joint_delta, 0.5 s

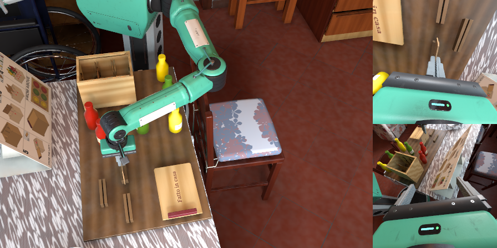R joints 26 64 20 125 -66 94 -13, 427 -342 378, 35 68 -64, 88 -48 -2, 110. L joints 87 41 -91 80 -92 86 70, 689 277 117, 0 -1 -100, 52 -86 1, 2. Torso joints 566. Base. Camera 1305 710 1281, -58 -19 -79, -33 94 2

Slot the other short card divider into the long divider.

L558548534663514544614498 B500500500
